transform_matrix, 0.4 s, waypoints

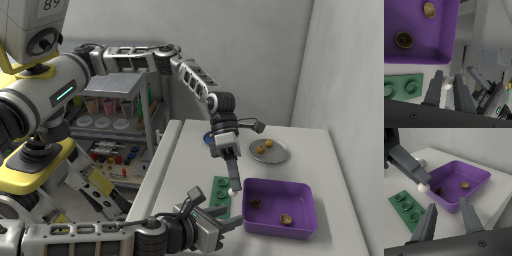R 610 -196 935, 59 72 -37, 80 -57 16, 38. L 614 -118 948, 32 -68 -66, -4 -71 70, 19. Base. Camera 651 -635 1467, -22 80 -56, 97 24 -3
right matrix: 0.097 0.802 0.589 0.610 0.396 -0.574 0.717 -0.196 0.913 0.164 -0.373 0.935; gripper: 0.038
left matrix: 0.947 -0.043 0.318 0.614 0.195 -0.710 -0.677 -0.118 0.255 0.703 -0.664 0.948; gripper: 0.019
base: 0.000 0.000 0.000

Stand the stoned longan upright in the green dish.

right matrix: 0.098 0.807 0.583 0.610 0.404 -0.568 0.717 -0.196 0.910 0.165 -0.381 0.935
left matrix: 0.849 -0.393 0.353 0.596 -0.146 -0.818 -0.557 -0.116 0.507 0.421 -0.752 0.939; gripper: 0.016
base: 0.000 0.000 -0.001
